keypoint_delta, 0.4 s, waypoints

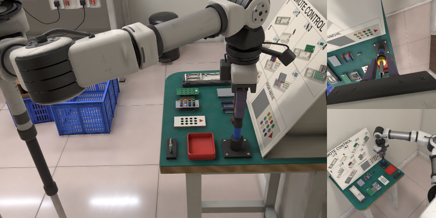R 139 443 617, 0 100 0, -10 0 -99, 28. Base. Camera 570, -4 58 82, 100 7 0

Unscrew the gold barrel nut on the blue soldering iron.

R500500500534499479465499521
